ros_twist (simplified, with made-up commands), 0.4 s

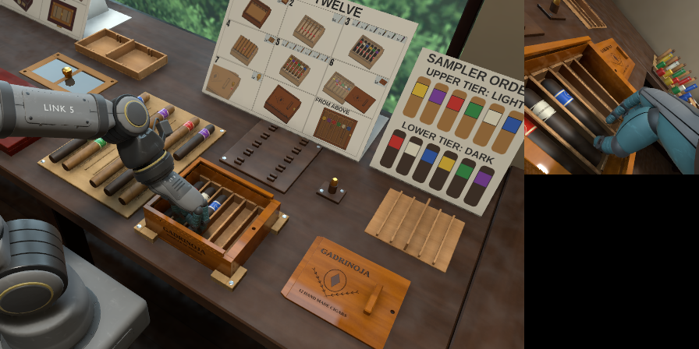R 290 -100 32, 2 0 -100, 0 -100 0, 14, tips 13 21 104, 13 58 105, 6 38 53. Base. Camera -89 -425 656, 63 33 -71, 53 -85 8

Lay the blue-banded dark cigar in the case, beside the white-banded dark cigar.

twist: {linear: {x: 0.063, y: 0.000, z: 0.008}, angular: {x: 0.00, y: 0.03, z: 0.00}}
gripper: {position: 0.016}
thumb: {thumb_x: 0.000, thumb_y: 0.000, thumb_z: 0.000}
index: {index_x: 0.000, index_y: 0.000, index_z: 0.000}
middle: {middle_x: 0.000, middle_y: 0.001, middle_z: 0.010}
cmd_vel: {linear: {x: 0.000, y: 0.000}, angular: {z: 0.000}}
